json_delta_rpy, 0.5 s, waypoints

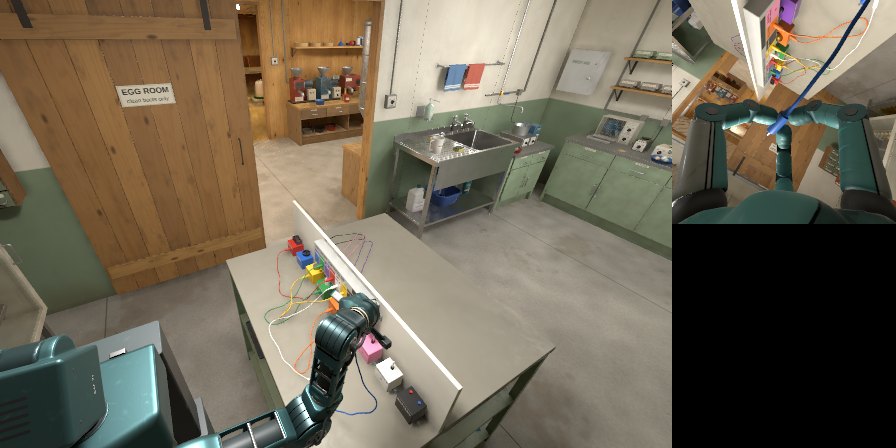R -76 522 1299, -71 24 -66, -21 -97 -13, 14, tips 0 -17 136, 13 7 136, -12 7 136. Base. Camera 384 205 1943, -71 42 -56, 49 87 3

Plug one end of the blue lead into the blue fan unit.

{"arm": {"position": {"x": 45.7, "y": 1.2, "z": 196.3}, "rotation": {"roll": 2.2, "pitch": 27.3, "yaw": -10.0}, "grip": 0.00, "thumb": {"thumb_x": 0.0, "thumb_y": 3.9, "thumb_z": -2.7}, "index": {"index_x": -1.3, "index_y": -3.1, "index_z": -2.1}, "middle": {"middle_x": -0.1, "middle_y": -1.9, "middle_z": -0.7}}}
